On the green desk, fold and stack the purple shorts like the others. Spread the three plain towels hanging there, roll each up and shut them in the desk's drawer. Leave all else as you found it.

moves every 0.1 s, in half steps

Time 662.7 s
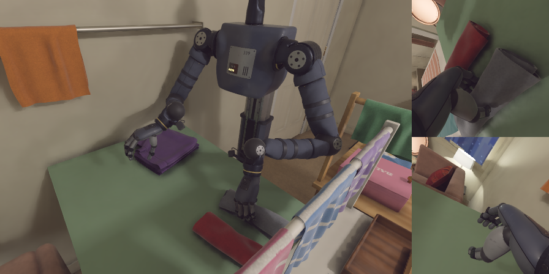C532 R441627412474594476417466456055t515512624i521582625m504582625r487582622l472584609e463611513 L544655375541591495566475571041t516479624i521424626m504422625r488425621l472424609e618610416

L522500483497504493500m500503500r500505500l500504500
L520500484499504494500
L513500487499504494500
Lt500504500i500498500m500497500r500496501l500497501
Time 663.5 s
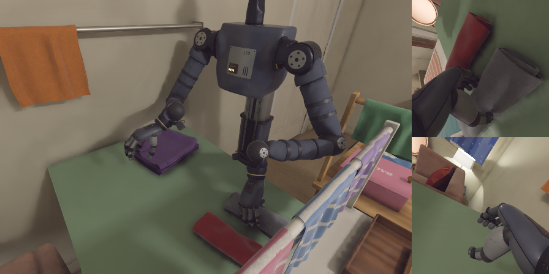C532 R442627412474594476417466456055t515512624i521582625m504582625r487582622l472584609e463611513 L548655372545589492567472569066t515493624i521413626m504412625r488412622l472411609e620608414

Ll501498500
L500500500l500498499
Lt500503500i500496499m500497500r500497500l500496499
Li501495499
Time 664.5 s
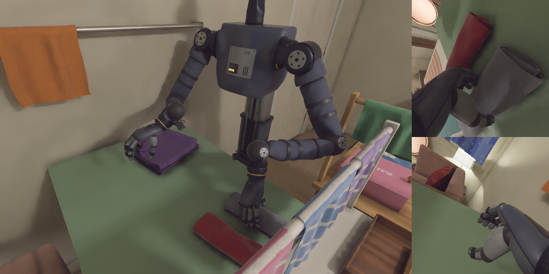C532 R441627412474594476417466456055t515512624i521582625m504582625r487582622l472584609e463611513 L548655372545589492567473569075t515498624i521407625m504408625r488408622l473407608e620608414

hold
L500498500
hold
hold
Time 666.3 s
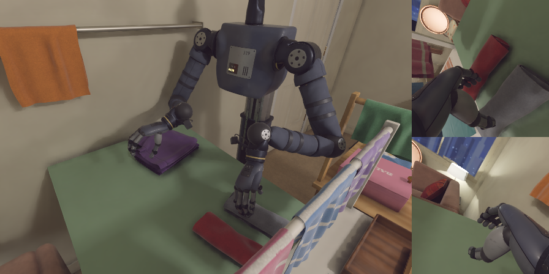C532 R445621410464587466421452462055t515512624i521582625m504582625r487582622l472584609e466613513 L540636369535593487571483569084t515503624i521404625m504404625r488403622l473405607e616607409

R520482492488498516500 L471458483483508521500
R521480490488498516500t500499500i500501500m500501500r500501500 L468458480485508521500t500497500i500501500r500502500
R521478488486500515500 L465460475485510521500t500499500m500501500
R522478485486500515500 L462462471485510521500t500498500i500501500r500502500l500501500
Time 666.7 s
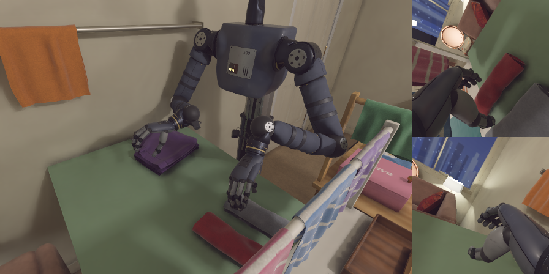C532 R450616407454578458428439467056t515511624i521582625m504583625r487583622l472585609e469614512 L532627364518595474577503564081t515500624i521405625m504404625r488405622l472404607e617606408

R526478483486498515500 L460462470485508521500i500501500m500502500e498494489
R526476483486498517500 L460462470483508523500t500498500i500501500m500501500r500502500l500501501e496496489
R526476483488500518500e504500484 L458462470483510523500t499499500i500502500m500502500r500501500l501502501e494500492
R526474483488500516500t500499500i500501500m500501500r500501500l500501500 L458464470485510521500t499498500m500501500r500502500l500501501
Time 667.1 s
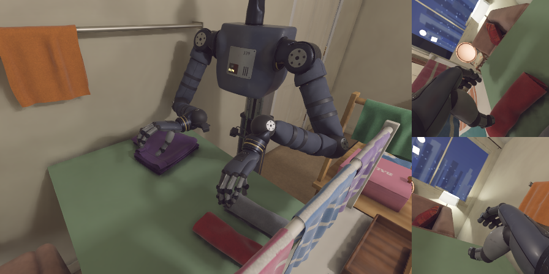C532 R455610403445567450437427473056t515511624i521583625m504583625r487583622l472585609e471615509 L522618357500592461579524557078t515499624i521407625m504406625r488407622l472406607e615605406

R526476483486498515500 L460466468485510521500t500499500i500502500m500502500r500501500
R529476482486498515500 L464466471484508523500t500498500m500501500r500502500l500501500
R529476482486498515500 L467466474483508523500t500499500i500502500m500502500
R527476482486500515500t500499500 L470468477483510521500t500498500m500501500r500502500l500501500
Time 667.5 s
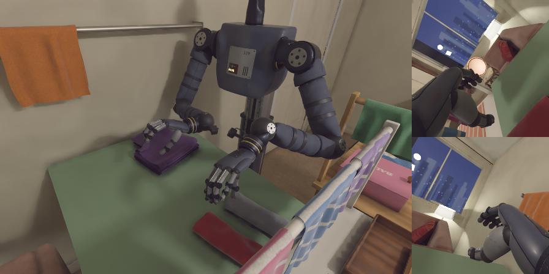C532 R461604399438554443446418481058t515510624i521583625m504584625r487584622l472586609e473615505 L513610350483586451577543548074t515497624i521409625m504408625r488408622l473409609e613606405

R527476482488500516500 L474468480485510521500t500499500m500502500r500501500
R527478482488498516500 L480470481484508523500t500498500i500501500m500501500r500501500
R527480480490498518500 L485472486486508527500t500499500m500502500
R527478482494498519500 L487472487489506530500i500501500r500501500l499497499
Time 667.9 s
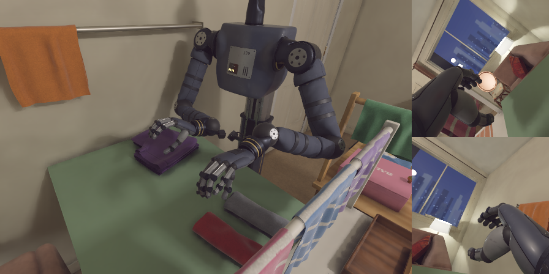C532 R467599394432540438458410488059t515510624i521583625m504584625r487584622l472586609e475614500 L508603346465575444570561537071t515496624i521410625m504410625r488410622l473412609e614607407

R527478482496496519500 L489472485489506532500
R527480480497496522500i500501500m500501500r500501500l501501500e496488474 L491472486489506532500t500499500i500502500m500501500r500501500l499498499
R527480480497498522500 L491474486489506532500i500501500
R527478480496498519500 L491474486489506532500i500501500m500501500r500501500
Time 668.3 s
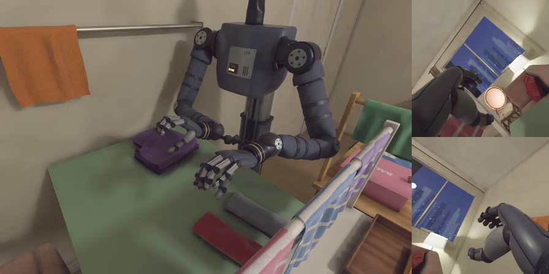C532 R473593390428527436473404490059t515510624i521584625m504584625r487585622l473587609e475612494 L505596342445559440554579528069t515495624i521411625m504411625r488411622l473412610e612610412

R527478480496498519500 L491474486489506532500
R528480478497498522500 L491474484489506532500t500499500i500501500m500501500r500501500l499497499
R528480478497496522500 L493476484489506532500
R528480478496496519500 L493476484490506533500t500498500i500502500r500501500l499498499
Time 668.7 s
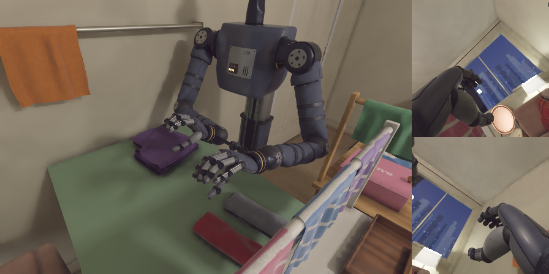C532 R479588385426513434489401492059t515510624i521584625m504584625r487585622l473587609e476610489 L502589339430538439534592518068t515494624i521412625m504412625r488411622l473413610e607614417

R528480478496498519500 L495476485490506533500t500499500i500501500m500501500l499497499
R528480478495498521500t500499500 L497478485489506532500t500498500i500502500r500501500l500498499
R530480476497496522500 L497478485489506532500t500499500i500501500m500502500l499496499
R530480476497496520500e492474465 L498478483489506532500t500498500m500501500r500501500l500498499
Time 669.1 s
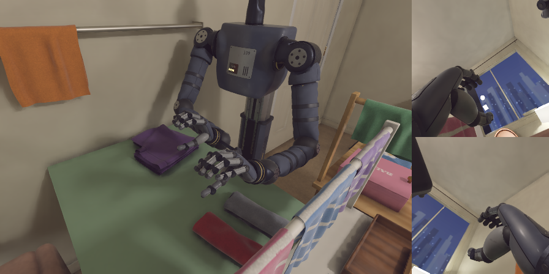C532 R486583380426499433506400495060t515509624i521584625m504584625r487585622l473587609e477607483 L501583335421514441510599510064t515493624i521414625m504413625r488412622l473413610e599616418

R528480476496498519500e485466458 L500478484489506532500t500499500m500501500l499497499
R528480476495498521500e489466458 L499480485489506530500m500501500r500501500
R529480474497498520500e497472467 L501482486491506531500l500501500
R529478474497496520500 L503480486490506533500t500499500i500501500m500501500r500502500
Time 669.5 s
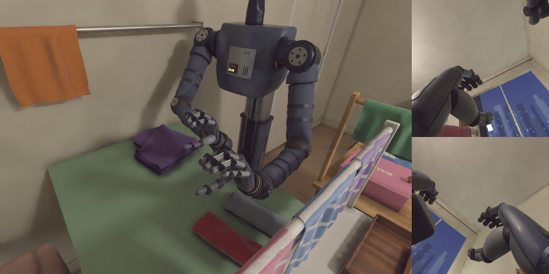C532 R492578374428485432521402498060t515509624i521584625m504584625r487585622l473587609e475600474 L501578332417489445486599502063t515492624i521414625m504414625r488413622l472411609e590616415

R530480476495496521500 L505480489489506532500
R528482478496498519500 L505482489489506530500
R516488485 L502490492494504517500
R505498495501498504500
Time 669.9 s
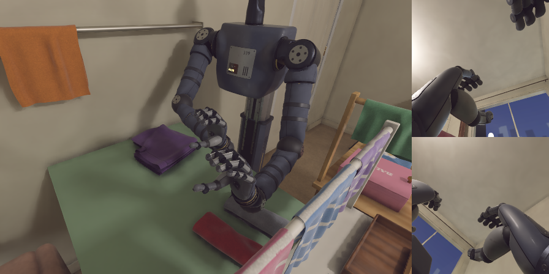C532 R498574369432475431534406501060t515509624i521584625m504584625r487585622l473587609e477596469 L502574330420469449466594496062t515491624i521415625m504414625r488415622l473413609e581614412

R502500500 L502500502500500500500
R500498502500500500500
hold
Re512516511
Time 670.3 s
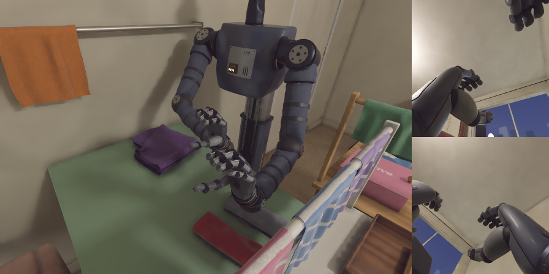C532 R498574369433474431535406501060t515509624i521584625m504584625r487585622l473587609e477596469 L502574330420469449466594496062t515491624i521415625m504414625r488415622l473413609e582614412

Re526530520
Re532534524 L500498500
R502500502e534532522
Re536528521
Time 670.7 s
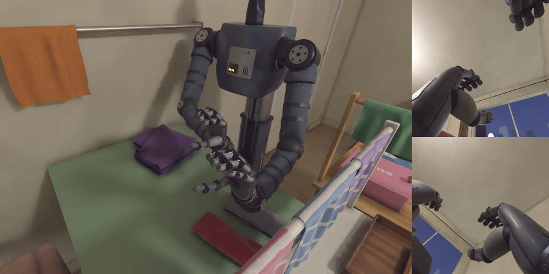C532 R498574369432475431534406501060t515509624i521584625m504584625r487585622l473587609e484603474 L502574330420469449466594496062t515491624i521415625m504414625r488415622l473413609e581614412

R500500500e529518515
Re513508507
hold
hold
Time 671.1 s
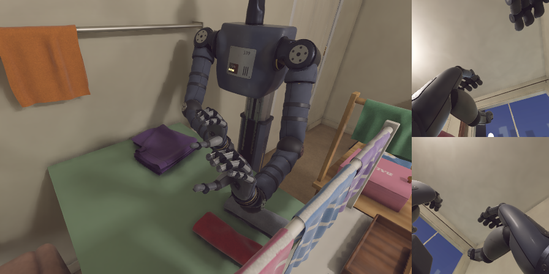C532 R498574369432474431534406501060t515509624i521584625m504584625r487585622l473587609e487606476 L502574330420469449466594496062t515491624i521415625m504414625r488415622l473413609e581614412

hold
R500506500e500506500 L500506502e498508502
R500520500e500522500 L500522502e498522502
R500536500e500536500 L500538500e498536500
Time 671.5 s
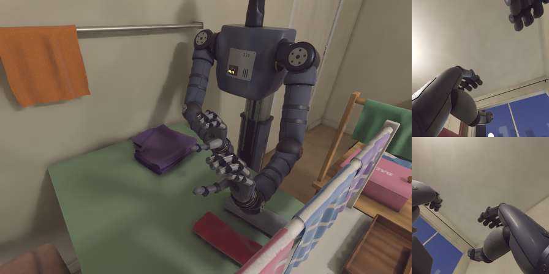C532 R498577369433474431535406501060t515509624i521584625m504584625r487585622l473587609e487608476 L502577330420469449466594496062t515491624i521415625m504414625r488415622l473413609e581616412

R500548500e500542500 L500546498e498542500
R500550500e502542500 L500548500e498542500
R500544500e502540500 L500544502e500540500
R500532502e498538500 L500534502e500538500
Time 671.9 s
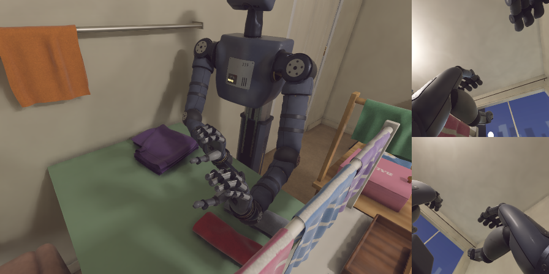C532 R498588369433474431534406501060t515509624i521584625m504584625r487585622l473587609e488617476 L502588330420469449466594496062t515491624i521415625m504415625r488415622l473413609e581625412

R500516502e498530500 L500518500e500530498
R500504500e498512500
hold
hold
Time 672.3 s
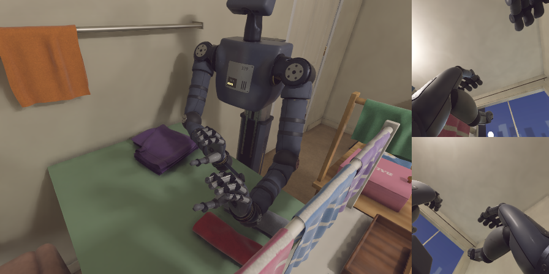C532 R498589369433474431534406501060t515509624i521584625m504584625r487585622l473587609e487621476 L502589330420469449466594496062t515491624i521415625m504415625r488415622l473413609e581629412

hold
hold
Re491494494
Re478486487
Re473480484
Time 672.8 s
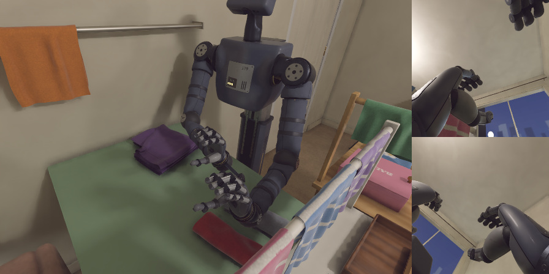C532 R498589369433474431534406501060t515509624i521584625m504584625r487585622l473587609e485619474 L502589330420469449466594496062t515491624i521415625m504415625r488415622l473413609e581629412

Re477480484
hold
hold
hold
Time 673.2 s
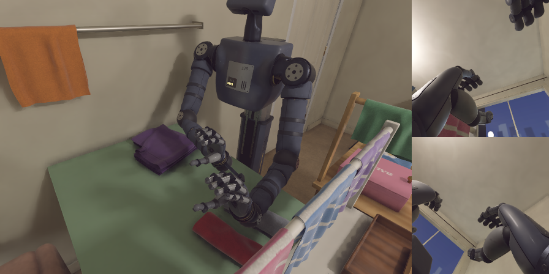C532 R498589369432474431535406501060t515509624i521584625m504584625r487585622l473587609e482617473 L502589330420469449466594496062t515491624i521415625m504415625r488415622l473413609e581629412

B501500497
B503500489
B505500477
L496500501 B508500465
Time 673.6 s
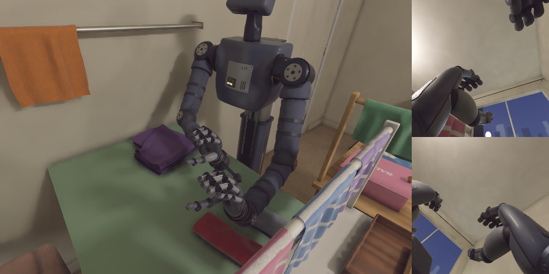C532 R493589370430474433535406500060t515509624i521584625m504584625r487585622l473587609e480617474 L496589331418469452466594497062t515491624i521415625m504415625r488415622l473413609e577629410

R496500501 B511500455
L494500501 B513499447
R496502501 B514499439
B516499434
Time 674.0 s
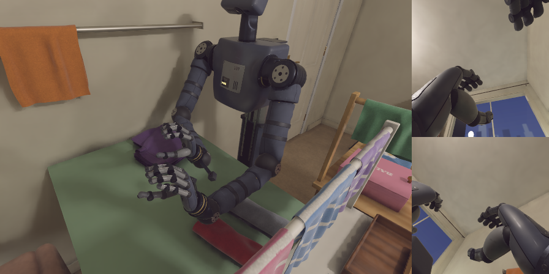C532 R469589378420474445534406494060t515509624i521584625m504584625r487585622l473587609e473617483 L465589339411469466466594502062t515491624i521415625m504415625r488415622l473413609e559629404

B517499429
B518499425
B518499423
R500498502 L499500504 B519499423
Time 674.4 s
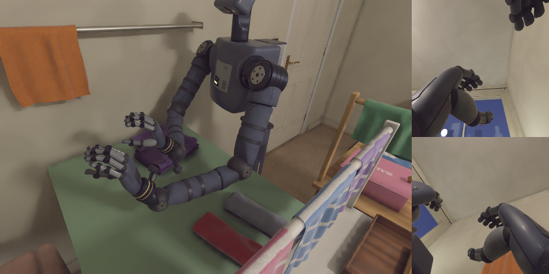C532 R438589396410474465532406487060t515509624i521584625m504584625r487585622l473587609e466617498 L425589359406469487468594510062t515491624i521415625m504415625r488415622l473413609e531629401

B518499425
B517499429
L502498500 B516499434
L502498498 B515499440
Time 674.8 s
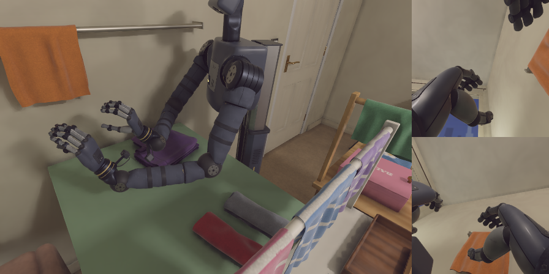C532 R412589420404474485528406480060t515509624i521584625m504584625r487585622l473587609e462617513 L392589387405469508471594517062t515491624i521415625m504415625r488415622l473413609e505629404

B512499448
B510499458
L504498499 B508499469
B505500479
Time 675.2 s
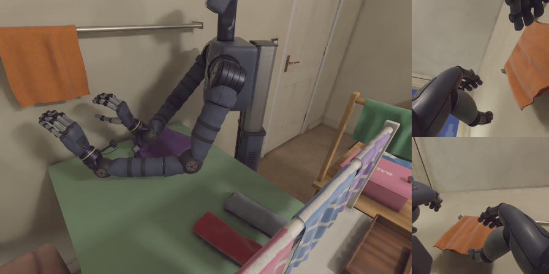C532 R399589438403474498525406477060t515509624i521584625m504584625r487585622l473587609e461617522 L375589407407469521473594521062t515491624i521415625m504415625r488415622l473413609e489629409

R503500497 L503500497 B502500490
hold
L503498497
hold
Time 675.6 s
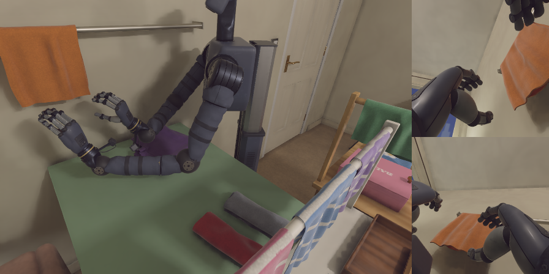C532 R398589440403474500525406476060t515509624i521584625m504584625r487585622l473587609e461617523 L373589409408469522473594521062t515491624i521415625m504415625r488415622l473413609e487629410

L500500500
R500500500
hold
hold
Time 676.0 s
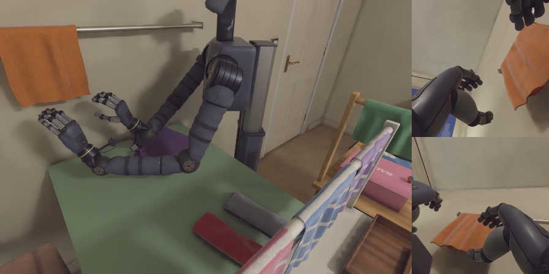C532 R398589439403474500525406476060t515509624i521584625m504584625r487585622l473587609e461617523 L373589409408469522473594521062t515491624i521415625m504415625r488415622l473413609e487629410

hold
hold
hold
Re517512496
Re530522493
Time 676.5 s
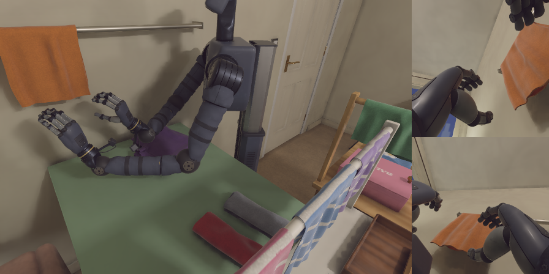C532 R398589439403475500525406476060t515509624i521584625m504584625r487585622l473587609e463618523 L373589409408469522474594521062t515491624i521415625m504415625r488415622l473413609e487629409

Re533522491
hold
hold
hold
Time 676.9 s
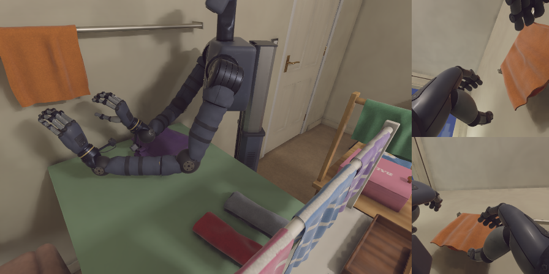C532 R398589439403474500525406476060t515509624i521584625m504584625r487585622l473587609e467620521 L373589409408469522473594521062t515491624i521415625m504415625r488415622l473413609e487629409

L496500501500502500500
L482496500503510503500
L465492500507518506500
L455492500508522508500
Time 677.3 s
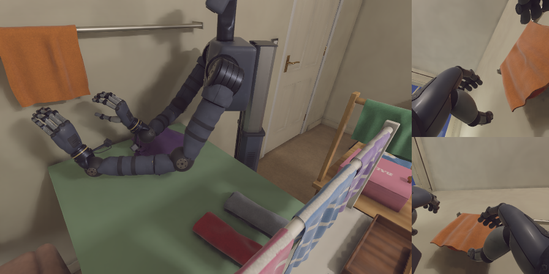C532 R399589439403474500525406476060t515509624i521584625m504584625r487585622l473587609e467620522 L368588409411465530473592527062t515491624i521415625m504415625r488415622l473413609e481625408

L457494500509522506500
L473496500505514503500
hold
L502498500
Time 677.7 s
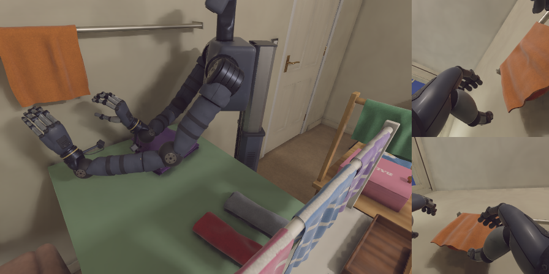C532 R398589439403474500525406476060t515509624i521584625m504584625r487585622l473587609e467620522 L363587410415462536473591532062t515491624i521415625m504415625r488415622l473413609e472620408

hold
R498500502
R480496514502500500500e496500509
R441484544508502502500e480494532
